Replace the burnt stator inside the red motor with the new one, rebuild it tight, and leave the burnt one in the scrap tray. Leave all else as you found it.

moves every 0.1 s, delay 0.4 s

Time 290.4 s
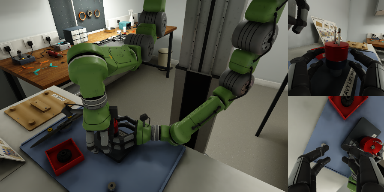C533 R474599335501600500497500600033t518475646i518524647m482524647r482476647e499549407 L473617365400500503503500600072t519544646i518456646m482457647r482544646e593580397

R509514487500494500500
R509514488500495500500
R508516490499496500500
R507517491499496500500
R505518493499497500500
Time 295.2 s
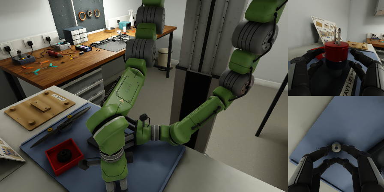C533 R483629320500600500477500597018t518484646i518519646m482506643r482494643e501550394 L472617365400500504504500600072t519544646i518456646m482457647r482544646e593580397

R497460526501495500500
R496462533501494500500
R495465538501493499500
R495469542501493499500
R494472544501493500500
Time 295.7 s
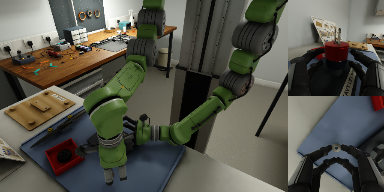C533 R483618323500600499476501597018t518484646i518519646m482506643r482494643e502551400 L472617365400500504504500600072t519544646i518456646m482457647r482544646e593580397

R494476545501492500500
R494480546502491500500
R494485546502492500500
R495491543501493500500
R496500532501494500500
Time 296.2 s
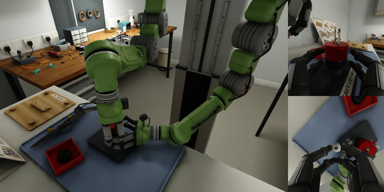C533 R479598344500600499464501593018t518484646i518519646m482506643r482494643e503552416 L472617365400500504504500600072t519544646i518456646m482457647r482544646e593580397

R498507519
R499506508
R500502503501499500500
R501500501501499500500
R501500501
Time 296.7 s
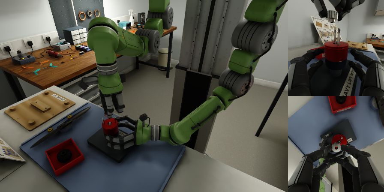C533 R476592366500600499452501588018t518484646i518519646m482506643r482494643e506551434 L472617365400500504504500600072t519544646i518456646m482457647r482544646e593580397

hold
R501500501
R501505501
R501511500
R501514500
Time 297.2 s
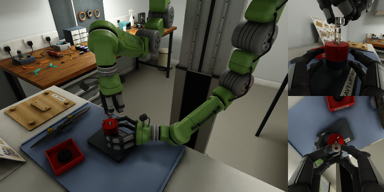C533 R475594368500600500450500587018t518484646i518519646m482506643r482494643e506551435 L472617365400500504504500600072t519544646i518456646m482457647r482544646e593580397

R501513500
R501511501
R501508501
R501506501
R501504501
